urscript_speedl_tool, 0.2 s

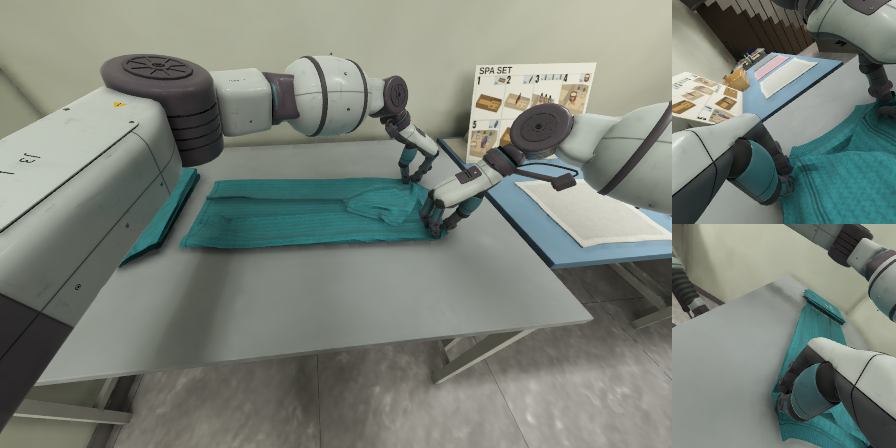R 254 399 373, 0 100 -1, -100 0 -4, 0, tips 21 51 153, 30 69 155, 6 66 154. L 236 399 583, 0 100 0, -100 0 -5, 1, tips 21 -42 154, 30 -62 155, 6 -65 155. Base. Head 2 46. Camera 1224, 0 72 70, 100 0 0

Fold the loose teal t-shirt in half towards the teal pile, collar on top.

speedl(in_tool([-0.001, -0.018, -0.019, 0.00, 0.00, 0.00]), a=5) # right
rq_move(255) # right
set_thumb([0.000, 0.000, 0.000]) # right
set_index([0.000, 0.000, 0.000]) # right
set_middle([0.000, 0.000, 0.000]) # right
speedl(in_tool([-0.002, -0.018, -0.019, 0.00, 0.00, 0.00]), a=5) # left
rq_move(255) # left
set_thumb([0.000, 0.000, 0.000]) # left
set_index([0.000, 0.000, 0.000]) # left
set_middle([0.000, 0.000, 0.000]) # left
set_base([0.000, 0.000, 0.00])
set_head([0.00, 0.00])
